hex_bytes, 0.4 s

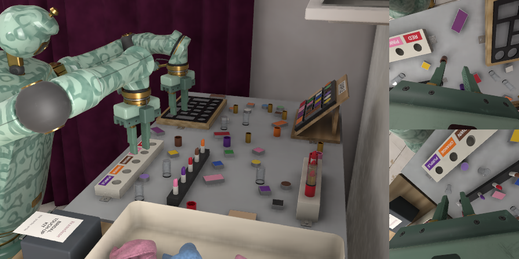R -138 455 963, 1 100 -1, 68 0 74, 29. L -51 477 1296, 1 100 1, 68 -2 74, 40. Base. Camera 590, 0 39 92, 100 0 0

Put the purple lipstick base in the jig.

7C38517D07F5808880BD07868477D87FF7FD871A23800800800
